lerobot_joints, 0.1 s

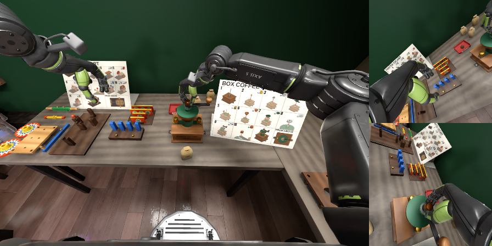R joints 101 27 -92 87 -90 57 -165, 552 -12 222, 0 0 -100, 68 73 0, 16, tips 17 31 124, 24 62 125, 6 62 124, -10 40 63, -21 39 56. L joints 120 68 -91 114 84 -83 46, 459 293 322, 0 0 -100, -100 2 0, 48, tips 15 -15 124, 24 -78 125, 7 -78 125, -10 -40 66, -21 -39 60. Torso joints 368. Base. Head 0 47. Camera 102 2 557, 69 0 -73, 0 -100 0
{"right_j1.pos": 100.6, "right_j2.pos": 26.7, "right_j3.pos": -92.3, "right_j4.pos": 86.7, "right_j5.pos": -89.8, "right_j6.pos": 57.0, "right_j7.pos": -164.5, "right_grip.pos": 17, "right_thumb_x.pos": 16.5, "right_thumb_y.pos": 31.2, "right_thumb_z.pos": 123.9, "right_index_x.pos": 24.1, "right_index_y.pos": 62.1, "right_index_z.pos": 124.8, "right_middle_x.pos": 5.8, "right_middle_y.pos": 62.2, "right_middle_z.pos": 124.3, "right_ring_x.pos": -9.5, "right_ring_y.pos": 39.9, "right_ring_z.pos": 62.6, "right_little_x.pos": -20.7, "right_little_y.pos": 39.4, "right_little_z.pos": 55.9, "left_j1.pos": 119.5, "left_j2.pos": 67.7, "left_j3.pos": -90.9, "left_j4.pos": 113.9, "left_j5.pos": 84.3, "left_j6.pos": -83.5, "left_j7.pos": 45.5, "left_grip.pos": 50, "left_thumb_x.pos": 15.4, "left_thumb_y.pos": -15.0, "left_thumb_z.pos": 124.1, "left_index_x.pos": 24.0, "left_index_y.pos": -78.2, "left_index_z.pos": 125.4, "left_middle_x.pos": 6.7, "left_middle_y.pos": -78.3, "left_middle_z.pos": 125.5, "left_ring_x.pos": -9.5, "left_ring_y.pos": -40.3, "left_ring_z.pos": 66.0, "left_little_x.pos": -21.5, "left_little_y.pos": -39.1, "left_little_z.pos": 59.6, "t1.pos": 368.0, "forward.pos": 0.0, "left.pos": 0.0, "turn_left.pos": 0.0, "pan.pos": 0.2, "tilt.pos": 46.6}

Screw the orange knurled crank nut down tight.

{"right_j1.pos": 100.6, "right_j2.pos": 26.4, "right_j3.pos": -92.3, "right_j4.pos": 86.2, "right_j5.pos": -89.7, "right_j6.pos": 57.1, "right_j7.pos": -164.8, "right_grip.pos": 1, "right_thumb_x.pos": 15.5, "right_thumb_y.pos": 46.1, "right_thumb_z.pos": 119.5, "right_index_x.pos": 22.8, "right_index_y.pos": 55.0, "right_index_z.pos": 122.3, "right_middle_x.pos": 5.8, "right_middle_y.pos": 55.8, "right_middle_z.pos": 122.5, "right_ring_x.pos": -9.5, "right_ring_y.pos": 39.9, "right_ring_z.pos": 60.0, "right_little_x.pos": -20.5, "right_little_y.pos": 39.4, "right_little_z.pos": 54.8, "left_j1.pos": 119.5, "left_j2.pos": 67.7, "left_j3.pos": -90.9, "left_j4.pos": 113.8, "left_j5.pos": 84.3, "left_j6.pos": -83.5, "left_j7.pos": 45.5, "left_grip.pos": 50, "left_thumb_x.pos": 15.4, "left_thumb_y.pos": -14.7, "left_thumb_z.pos": 124.2, "left_index_x.pos": 24.0, "left_index_y.pos": -78.3, "left_index_z.pos": 125.4, "left_middle_x.pos": 6.6, "left_middle_y.pos": -78.3, "left_middle_z.pos": 125.5, "left_ring_x.pos": -9.6, "left_ring_y.pos": -40.4, "left_ring_z.pos": 65.4, "left_little_x.pos": -20.8, "left_little_y.pos": -38.7, "left_little_z.pos": 59.5, "t1.pos": 368.1, "forward.pos": 0.1, "left.pos": 0.0, "turn_left.pos": 0.0, "pan.pos": 0.2, "tilt.pos": 46.6}
